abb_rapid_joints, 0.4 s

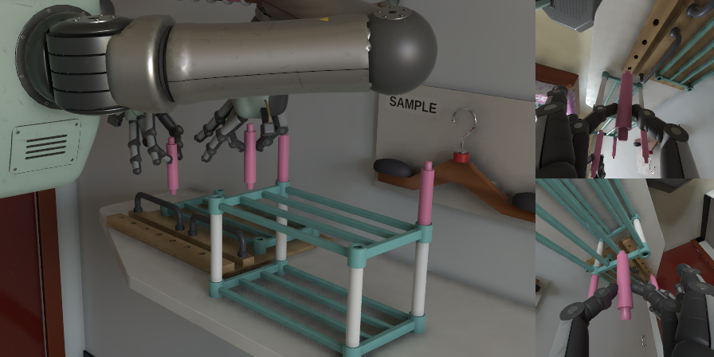R joints 95 55 -77 134 -69 4 21, 449 -88 292, 24 48 -85, -89 46 1, 14, tips 0 -17 143, 23 79 145, 0 14 145, -23 84 143. L joints 107 65 -106 132 -53 7 -1, 447 141 231, 17 -50 -85, 95 32 0, 13, tips 0 16 144, 23 -85 142, 0 -15 146, -23 -78 145. Torso joints 806. Base. Camera -412 -1058 593, 66 71 -27, 74 -68 2
T_ROB_R: MoveAbsJ [95.1,54.8,-76.8,134.3,-69.4,4.1,21.5], vmax, fine, tool0;
T_ROB_R: g_MoveTo 13.7;
T_ROB_R: Set_thumb [0.0,-17.1,143.5];
T_ROB_R: Set_index [23.0,78.8,144.5];
T_ROB_R: Set_middle [0.0,14.3,145.3];
T_ROB_R: Set_ring [-23.0,84.1,143.0];
T_ROB_L: MoveAbsJ [107.3,65.0,-105.5,132.4,-52.8,6.9,-1.3], vmax, fine, tool0;
T_ROB_L: g_MoveTo 13.3;
T_ROB_L: Set_thumb [0.0,16.3,143.6];
T_ROB_L: Set_index [23.0,-84.8,142.5];
T_ROB_L: Set_middle [0.0,-14.7,145.8];
T_ROB_L: Set_ring [-23.0,-77.7,145.4];
Set_torso [805.8];
Set_base [0.0,0.0,0.0];

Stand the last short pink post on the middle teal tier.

T_ROB_R: MoveAbsJ [94.9,73.3,-74.6,138.2,-70.4,9.8,15.0], vmax, fine, tool0;
T_ROB_R: g_MoveTo 0.0;
T_ROB_R: Set_thumb [0.0,9.8,129.4];
T_ROB_R: Set_index [23.0,78.5,144.7];
T_ROB_R: Set_middle [0.0,-25.0,119.4];
T_ROB_R: Set_ring [-23.0,89.2,139.7];
T_ROB_L: MoveAbsJ [109.3,53.7,-100.5,136.3,-54.5,1.4,18.8], vmax, fine, tool0;
T_ROB_L: g_MoveTo 0.0;
T_ROB_L: Set_thumb [0.0,-10.7,129.6];
T_ROB_L: Set_index [23.0,-84.7,142.6];
T_ROB_L: Set_middle [0.0,26.9,117.7];
T_ROB_L: Set_ring [-23.0,-77.6,145.5];
Set_torso [804.4];
